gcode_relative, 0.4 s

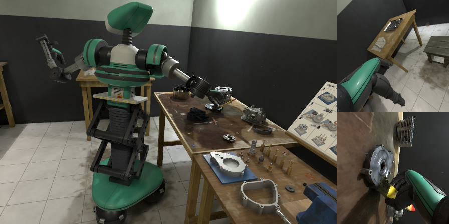R 323 -596 52, -26 -69 -68, 93 -35 0, 37, tips 16 20 125, 21 71 125, 4 71 125, -14 66 122, -28 67 109. L 242 677 227, 0 0 -100, -100 0 0, 96, tips 15 12 123, 21 -106 124, 4 -106 125, -13 -107 122, -28 -104 102. Base. Camera -1135 -585 581, 89 22 -39, 27 -96 6

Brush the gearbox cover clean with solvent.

T1 G91 G1 X-5.4 Y-21.7 Z28.7 A0.0 B0.0 C0.0 S22.2
T1 M100 (thumb) -1.6 0.0 0.0
T1 M100 (ring) 1.0 -0.6 0.1
